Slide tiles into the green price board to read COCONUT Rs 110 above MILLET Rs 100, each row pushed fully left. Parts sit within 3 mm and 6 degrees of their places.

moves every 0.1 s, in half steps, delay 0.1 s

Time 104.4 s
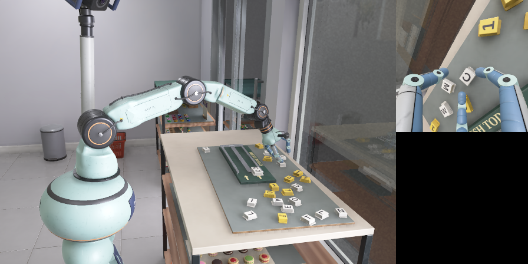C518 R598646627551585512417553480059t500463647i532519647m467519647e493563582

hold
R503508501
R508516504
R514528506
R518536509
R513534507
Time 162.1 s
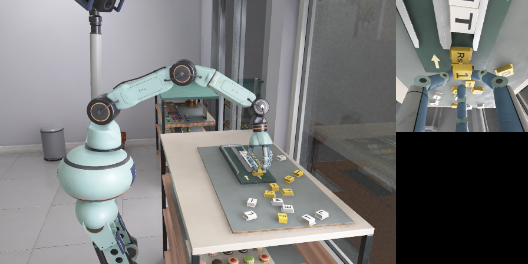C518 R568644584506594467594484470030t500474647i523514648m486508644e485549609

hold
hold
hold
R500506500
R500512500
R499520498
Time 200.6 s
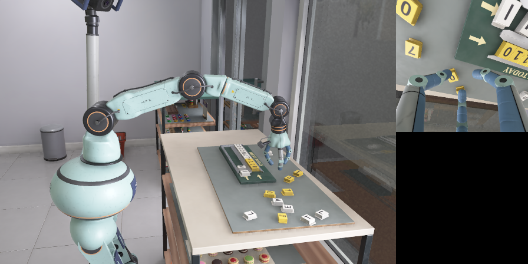C518 R591641586514598512498489599046t500469647i527516647m474516646e497563578

R526508496501492489500
R510504499
hold
hold
hold
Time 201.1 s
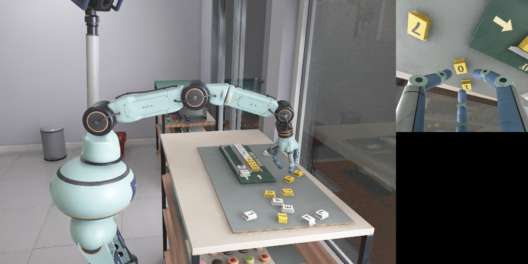C518 R596643586520597513492488599046t500469647i527516647m474516646e498566577

hold
B500498500
B500494500
B500490500
B500485500
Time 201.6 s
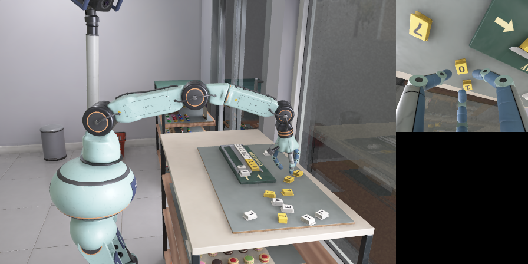C518 R597643583520597513492488599046t500469647i527516647m474516646e499566575

R501500497 B500481500
B500477500
B500474500
B500472500
B501469501
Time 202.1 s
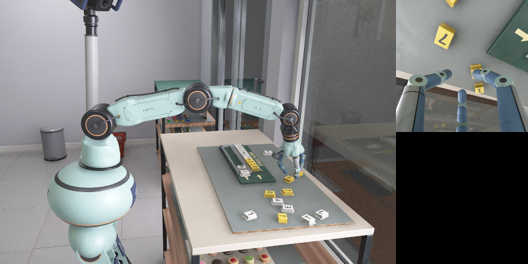C518 R599643571520597513492488599046t500469647i527516647m474516646e501566562

B501467501
B500464500
B500463500
B500463500
B500463500
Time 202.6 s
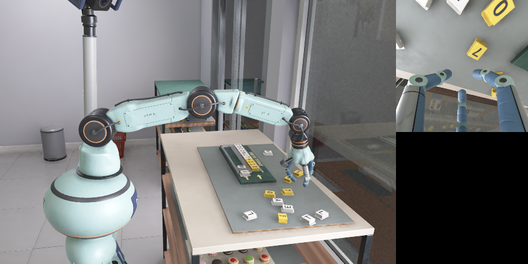C518 R603643552520597513492488599046t500469647i527516647m474516646e505566543

B500463500
B500463501
B500465501
B501467500
B501469500
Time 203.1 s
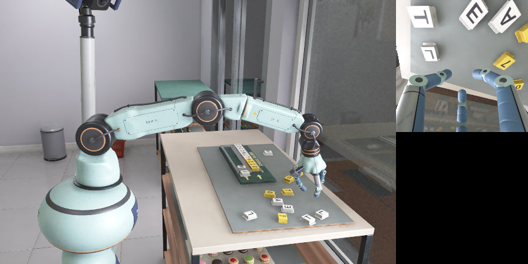C518 R608643531520597513491488599046t500469647i527516647m474516646e509566524

B500472500
B500475500
B500478500
B500481500
B500486500
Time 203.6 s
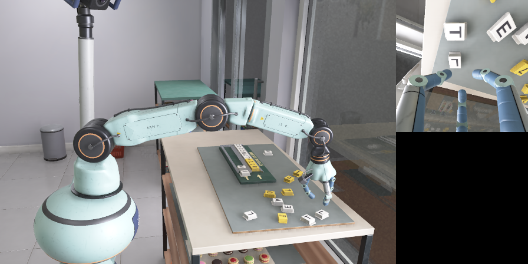C518 R610643520520597513491488599046t500469647i527516647m474516646e512566511

B500490500
B500494500
hold
hold
hold
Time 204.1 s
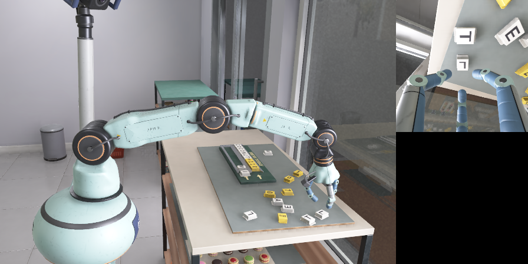C518 R611643517520597513491488599046t500469647i527516647m474516646e513566508

R501510502
R504522501
R508538504
R509548508
R506542506
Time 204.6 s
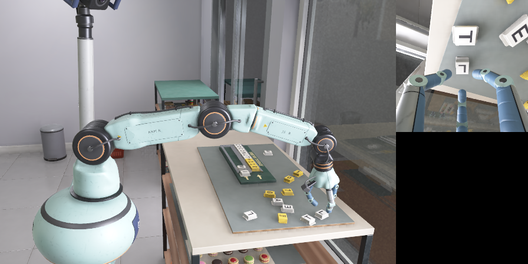C518 R612652518519597513491488599046t500469647i527516647m474516646e514573509

R505528503t500506500i495497500m504497500
R502514499t500512500i490494500m509494500
R500508500t500512500i490494500m509494500
Rt500512500i489493500m510494500
Rt500502499i498498499m507496500
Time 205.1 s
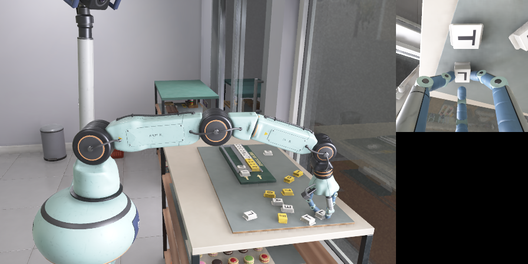C518 R612654518520597513491488599028t500479648i520513648m483510646e515576509

Rt500504497i495495496m502499498
Rt500505496i493493495m501500497
Rm500500498
R500494500i494493497
R500486500
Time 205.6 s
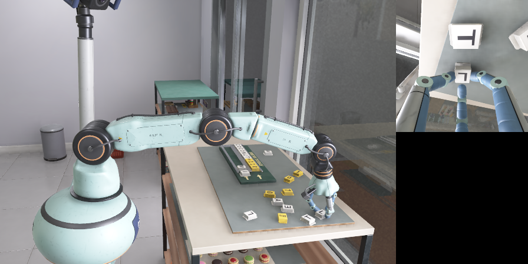C518 R612654518520597513491488599025t500478646i519514647m486508644e515576509

R501476502
R497468505501502502500
R485472517499506509500
R469482535497512516500
R452486559495518518500
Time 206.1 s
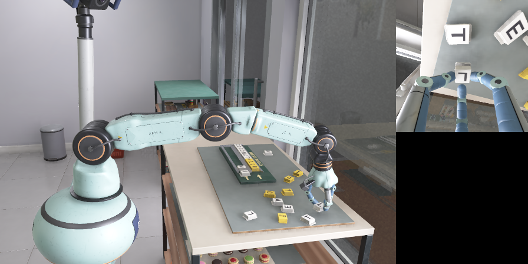C518 R609648522514598511497489599025t500478646i519514647m486508644e514572511

R434490577493522517500
R425490587491524511500i495492497
R421492590491522505500
R419494590492520500500
R419496588493518498500
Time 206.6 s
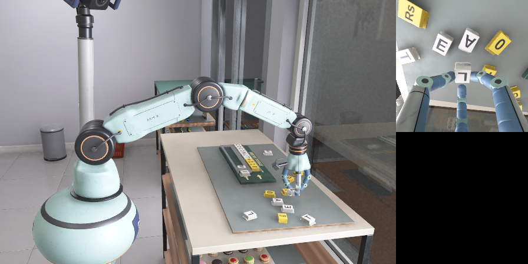C518 R589645545508600502518497598025t500478646i519513647m486508644e505550526

R417496591496516495500
R421498588500514492500
R421500588503514489500
R421502588504512486500
R430502577507508487500
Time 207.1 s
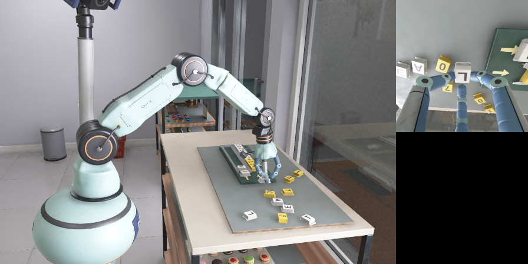C518 R566645569518598500532494595025t500478646i519513647m486508644e491534538

R442504562510506491500
R465502541506504494500
R481500521503502497500
hold
hold
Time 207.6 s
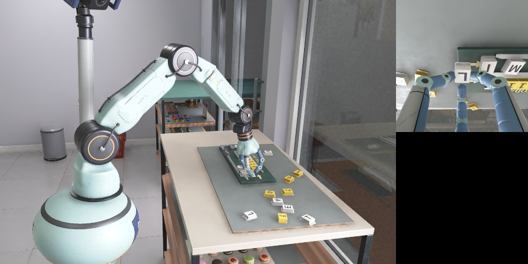C518 R557645579524597504534488593025t500478646i519513647m486508644e485529542

hold
Ri496492497
R501502502
R500506500500498500500
R500512500500496500500
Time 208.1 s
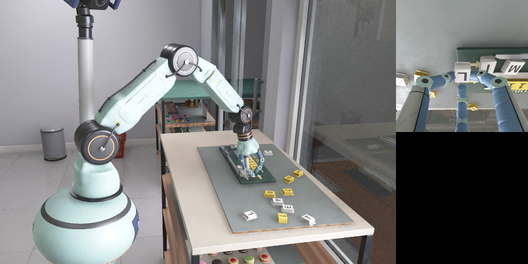C518 R557646579524597504534488593025t500478646i520513647m486508644e485530542

R501520497500496500500
R502524499500496500500
R500518506
R498510513
R495504525
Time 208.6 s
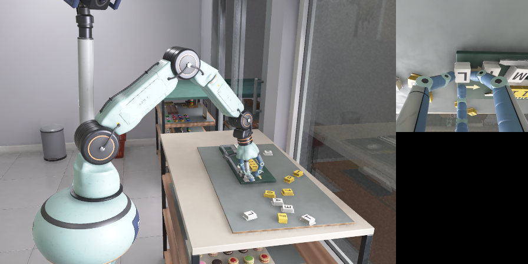C518 R557651580524597504531488594025t500478646i520513647m486508644e487532544

R494502533
R495502537
R496502539
R495502537
R495504531t500504499i496494498
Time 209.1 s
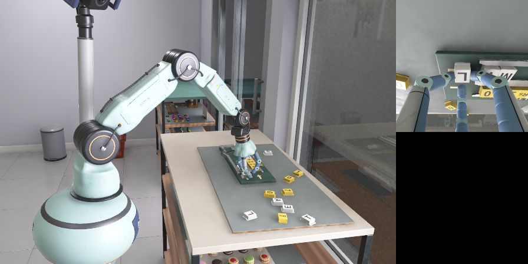C518 R556651590524597504531488594025t500478646i520513647m486508644e486535549

R497504518t500501500i499498500
R500502506t500499500i501501500m499501500
Rt500497500i503502500m497502500
Rt500495500i505502500m495503500
R500502500t500492500i508503500m491505502
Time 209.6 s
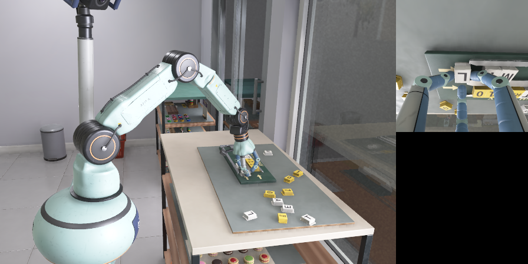C518 R555651593524597504531488594031t500475647i521514646m484509644e486536550

Ri509503500m491505502
Rt500497500i508502500m493504502
R500500500t500498500i506501500m495503501
R500492500
R500480500t500499500
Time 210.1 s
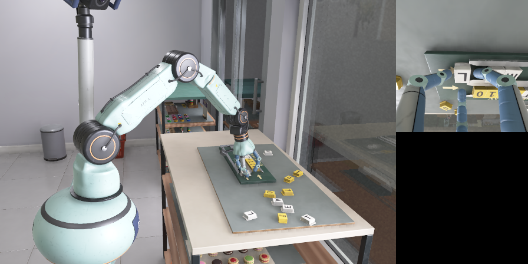C518 R555650593524597504531488594049t500468647i531517646m474515646e486535550

R499466496500502500500t500501500i497499500
R500462485501510502500t500501500i496499500
R498470461502526506500i496499500
R497482432504544511500
R494488401505562515500
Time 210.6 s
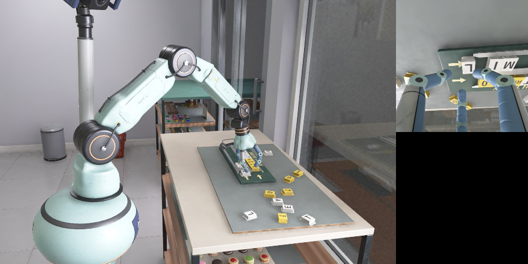C518 R555643584520598502549488586046t500469647i527516646m473515646e484530545

R492488383507576515500
R494492374506582513500
R492498375504584513500
R492504375504586511500
R493510372505586509500
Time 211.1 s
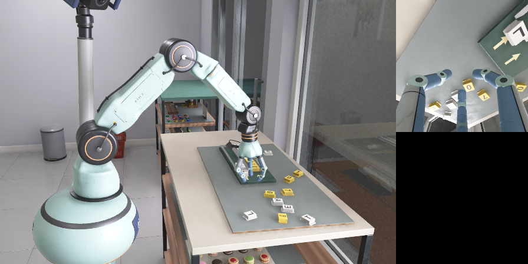C518 R552642547506600497598495518046t500469647i527516646m473515646e485524529

R491518373504586507500
R491522377504584507500
R492522387504576505500
R494520408503562503500
R497514442501540502500
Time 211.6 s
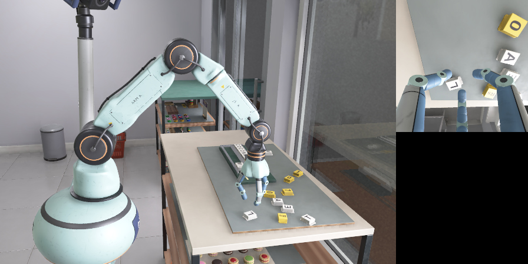C518 R551647519500600500589500455046t500469647i527516646m473515646e488524514

R498506473500520500500
R499502490
hold
R500500500498500501500
hold
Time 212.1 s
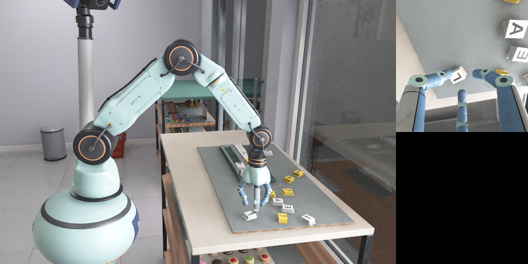C518 R550648515500600500584500446046t500469647i527516646m473515646e489524512

hold
R498514501
R497526499
R497532499500502500500
R497530499t500506500i496497500m504497500
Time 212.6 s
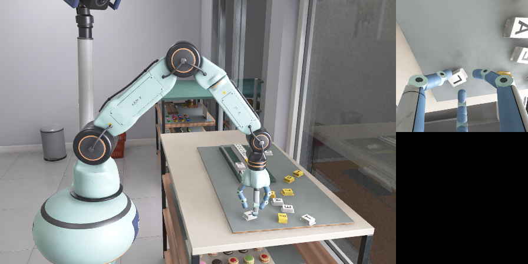C518 R550653515500600500584500446046t500469647i527516646m473515646e491526512

R498520501t500512500i490494500m510494500
R500508500t500512500i490494500
R500504500t500512500i490494500m510494500
Rt500501499i492496500m502499499
Rt500505497i498499498m505496497
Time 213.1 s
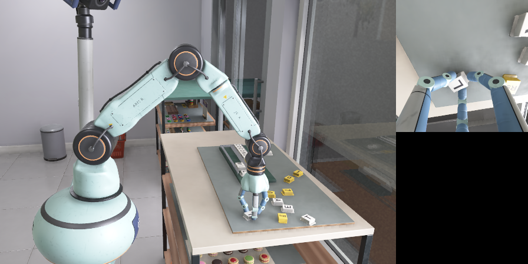C518 R550655515500600500584500446026t500478648i515509647m479513648e492527512

Ri499500498m507494496
R502500499
R500494500m506494497
R500486500
R501474502500498500500
